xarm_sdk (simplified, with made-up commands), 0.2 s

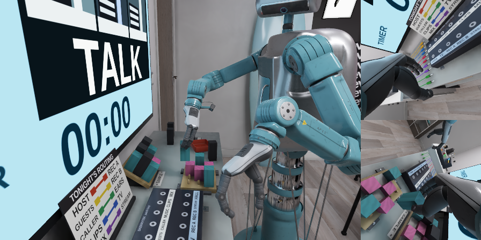R 433 174 162, 34 4 -94, -14 99 -1, 30, tips 16 24 124, 20 69 125, 4 69 125. L 266 541 165, -14 32 -94, -92 -40 0, 58, tips 15 -10 124, 21 -83 125, 4 -84 125. Base. Camera 344 987 482, 13 -95 -27, -99 -13 -1
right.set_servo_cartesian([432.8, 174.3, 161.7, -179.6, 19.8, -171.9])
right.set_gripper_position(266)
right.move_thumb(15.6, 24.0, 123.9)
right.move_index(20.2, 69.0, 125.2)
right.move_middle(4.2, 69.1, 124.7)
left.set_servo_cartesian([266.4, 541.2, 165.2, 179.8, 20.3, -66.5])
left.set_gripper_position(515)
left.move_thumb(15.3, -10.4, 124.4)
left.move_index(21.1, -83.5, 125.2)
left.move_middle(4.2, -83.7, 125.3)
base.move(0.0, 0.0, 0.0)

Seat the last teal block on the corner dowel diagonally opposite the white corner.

right.set_servo_cartesian([420.3, 210.6, 151.7, -179.6, 19.8, -177.4])
right.set_gripper_position(135)
right.move_thumb(18.6, 52.1, 114.4)
right.move_index(19.8, 49.2, 119.2)
right.move_middle(4.7, 59.7, 121.7)
left.set_servo_cartesian([266.2, 541.0, 165.3, 179.8, 20.2, -66.5])
left.move_thumb(15.4, -10.3, 124.4)
left.move_index(21.1, -83.9, 125.6)
